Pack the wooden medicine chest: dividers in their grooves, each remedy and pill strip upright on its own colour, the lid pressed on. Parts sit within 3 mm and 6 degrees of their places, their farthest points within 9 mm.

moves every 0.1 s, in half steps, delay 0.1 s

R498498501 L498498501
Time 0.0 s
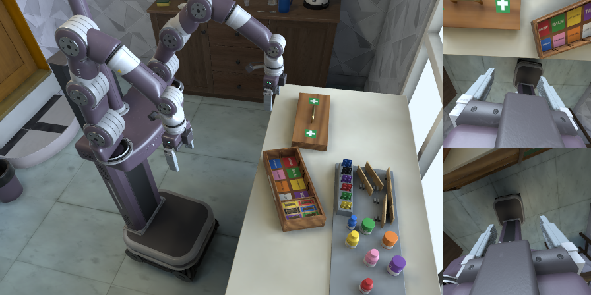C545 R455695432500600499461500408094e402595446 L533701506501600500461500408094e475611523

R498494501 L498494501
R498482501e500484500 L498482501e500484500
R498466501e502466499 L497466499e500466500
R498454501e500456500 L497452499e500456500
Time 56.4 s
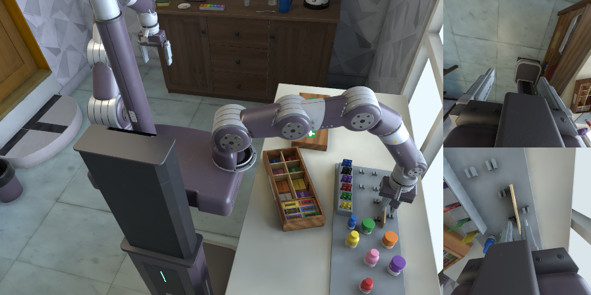C545 R622742408500600500594500465019e575634411 L422677549500600501596500473094e412587489

R498516494
R496532492500502500500
R496538494
R498534496
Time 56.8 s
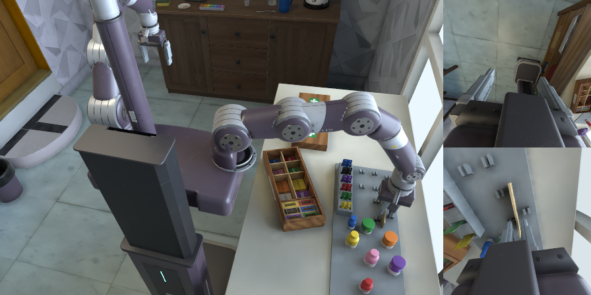C545 R622748407499600500593501465019e575640410 L422677549500600501596500473094e412587489

R498526498
R498518500
R498508500
hold
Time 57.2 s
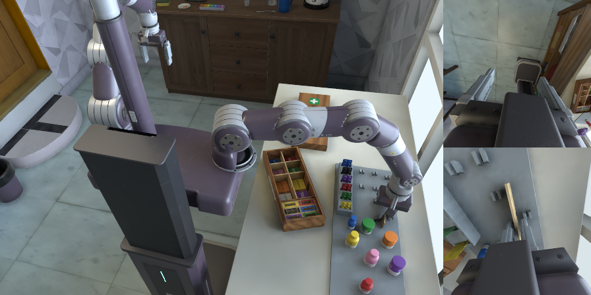C545 R622753407500600500593501465019e576644410 L422677549500600501596500473094e412587489

hold
R498498498500500500481
hold
hold
hold
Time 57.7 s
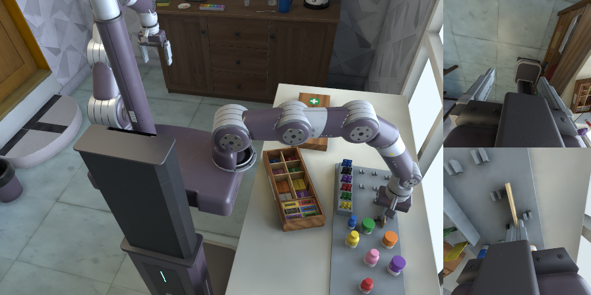C545 R622753407500600500593501465003e576644410 L422677549500600501596500473094e412587489

R498494500
R498478500
R496460500
R488442508500504500500
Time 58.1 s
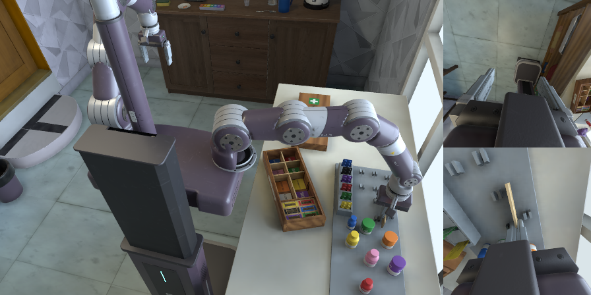C545 R622750407500600500593500465003e576640410 L422677549500600501596500473094e412587489

R478432520500510500500
R462436542500518500500
R446448562500526502500
R436462572500532502500
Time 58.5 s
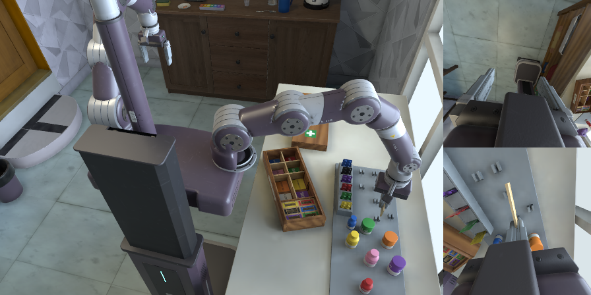C545 R617737414501600500589499455003e572624416 L422677549500600501596500473094e412587489

R432474576500534502500
R430484578502534502500
R431492578502534502500
R429496578502536502500
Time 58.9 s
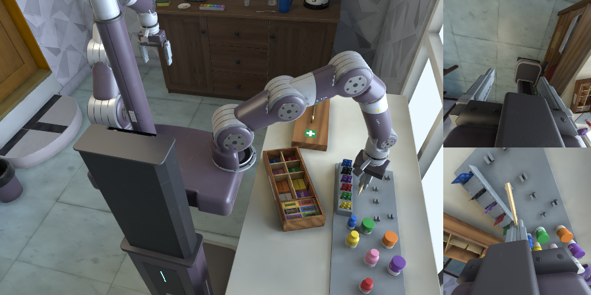C545 R603733431500600500575500434003e566615427 L422677549500600501596500473094e412587489

R431498578500536500500
R431498578500536500500
R431498580502536500500
R431498580502534502500
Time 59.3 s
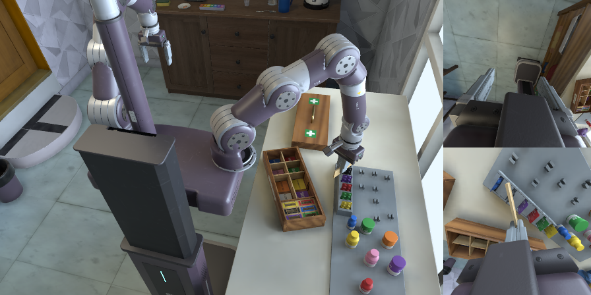C545 R588732448501600500555499416003e560611441 L422677549500600501596500473094e412587489

R431500578502534502500
R431502578502536500500
R433502578502536500500
R436504570502532502500
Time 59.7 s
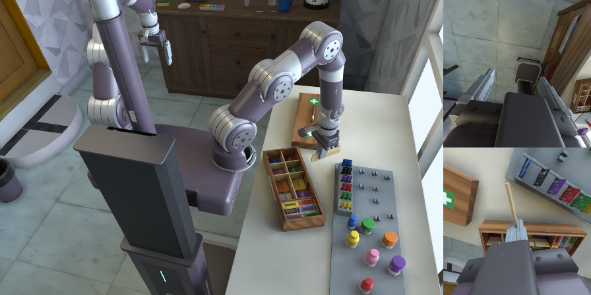C545 R573733466501600500531500405003e552610455 L422677549500600501596500473094e412587489

R446506562502526500500
R460510546500520500500
R472514530500514500500
R484510514
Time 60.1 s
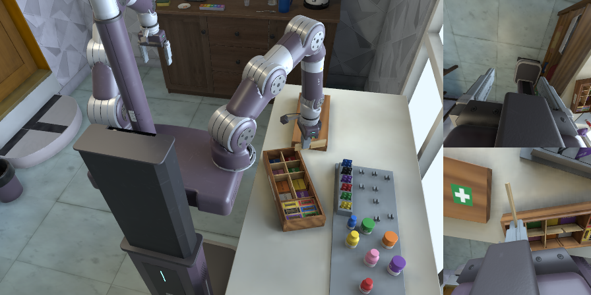C545 R563735478501600500513500401003e546612463 L422677549500600501596500473094e412587489

R494502504502502500500
hold
hold
hold
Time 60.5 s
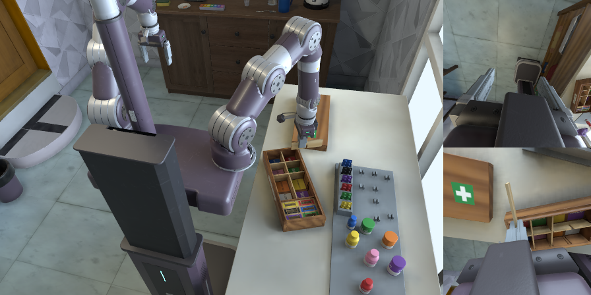C545 R562736479501600501511501401003e546612464 L422677549500600501596500473094e412587489

hold
hold
R500498498
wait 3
B500504500
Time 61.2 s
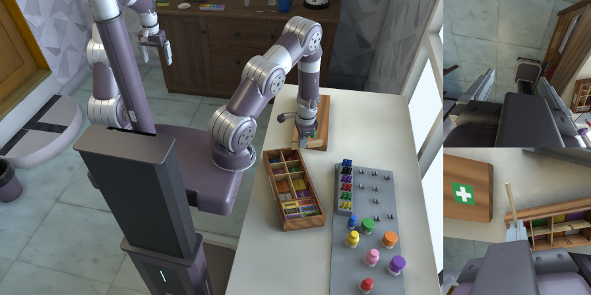C545 R562736479501600501511501401003e546612464 L422677549500600501596500473094e412587489

B500515500
B499525500
B499527500
B500517500
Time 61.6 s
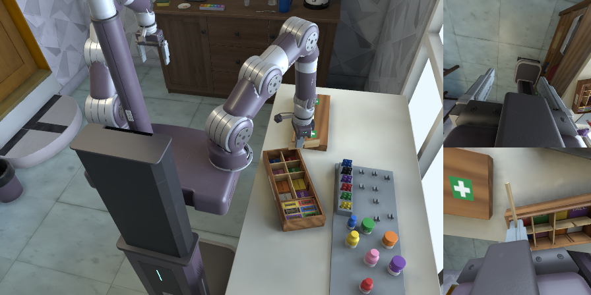C545 R555736481500600501511501401003e537612466 L415677551500600501596500473094e403587491

B495505501
B483497501
B469495502
B457495502
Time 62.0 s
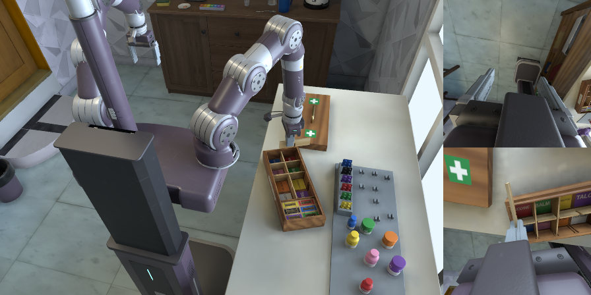C545 R552736479501600500512500401003e535612459 L412678548500600500596500473094e401586484

B447495503
B442495504
B443495504
B448495503
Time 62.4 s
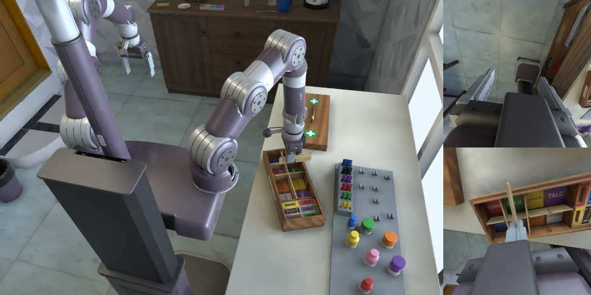C545 R546735455501600501513501401003e530612437 L405677522500600501597500475094e396587460

B456495502
R502502504 B467496502
B482498501
hold
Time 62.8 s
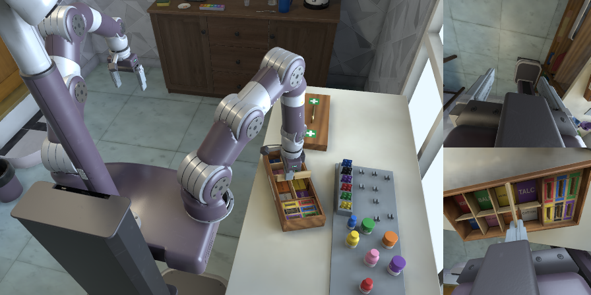C545 R544736438501600501513501401003e528612423 L402677504500600501597500475094e394587446

hold
hold
hold
hold
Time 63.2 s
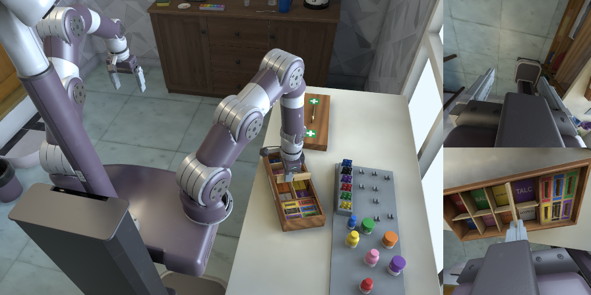C545 R544736440501600500513500401003e528612423 L402678506500600500597500475094e394587446

hold
hold
hold
hold
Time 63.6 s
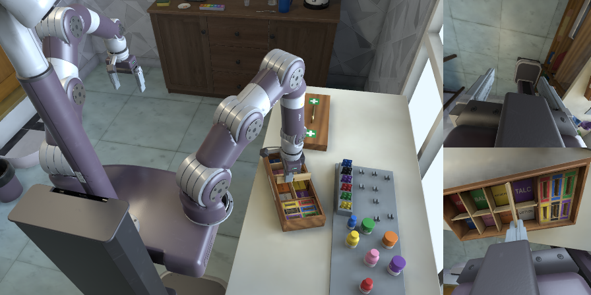C545 R544736438501600501513501401003e528612423 L402677505500600501597500475094e393587446

hold
R498500498
R498504498500500504500
R496508500498500506500
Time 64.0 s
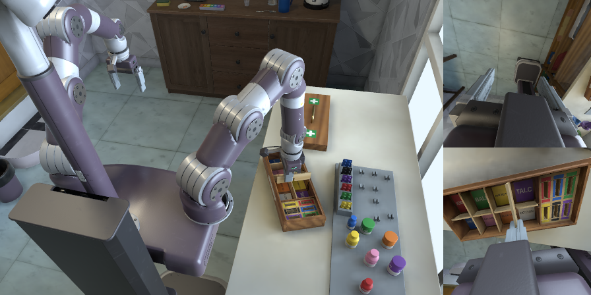C545 R543736439500600501513501401003e528613423 L402677505500600501597500475094e393587445

R496508500498500506500
R498508500500500508500
R500506500500500508500
R502504500500500506500
